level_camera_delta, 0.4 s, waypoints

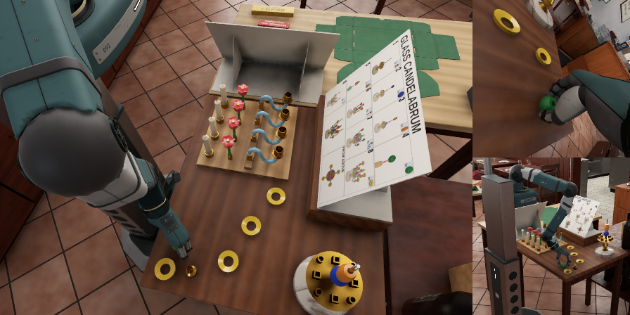R -194 775 194, -14 98 -11, 62 0 -78, 30, tips 16 24 124, 21 70 125, 4 69 125. Base. Camera 799, -4 86 52, 100 5 0

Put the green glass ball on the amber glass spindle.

R500460500500500500485t501516496i500490498m501494498 B500500500
